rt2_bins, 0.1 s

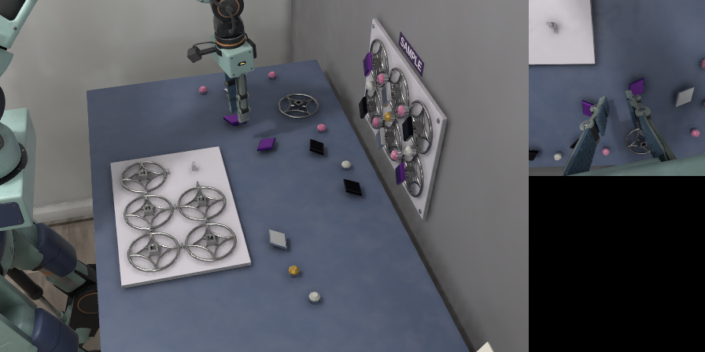R 543 209 78, 6 2 -100, -26 96 0, 33. Base. Camera 339 -1037 1010, 15 73 -67, 98 -22 -1

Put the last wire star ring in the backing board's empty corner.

0 148 137 128 128 127 132 194 128 128 128
